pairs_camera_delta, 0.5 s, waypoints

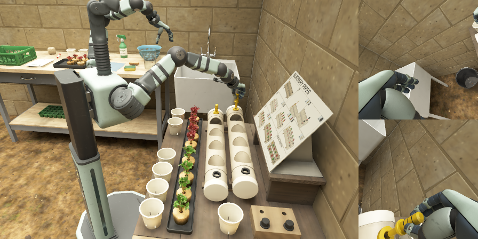R 325 -128 1384, 12 79 60, 78 -45 44, 9, tips 14 28 104, 17 51 105, 4 48 104, -10 45 103. L -84 -447 1408, 0 87 50, -83 27 -49, 81, tips 13 10 103, 18 -89 104, 3 -90 105, -11 -90 102. Base. Camera 796, 0 -87 -50

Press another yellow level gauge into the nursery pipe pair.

R: position x=+1 y=+25 z=+13 rotation rx=+1.0 ry=-0.8 rz=+0.5 grip=-9 thumb thumb_x=+3 thumb_y=+25 thumb_z=-11 index index_x=+0 index_y=-19 index_z=-8 middle middle_x=+0 middle_y=-7 middle_z=-3 ring ring_x=+0 ring_y=-1 ring_z=+0 | L: position x=+1 y=+0 z=+0 rotation rx=+0.0 ry=-0.1 rz=+0.1 | base forward=+0 left=+0 turn_left=+0.0
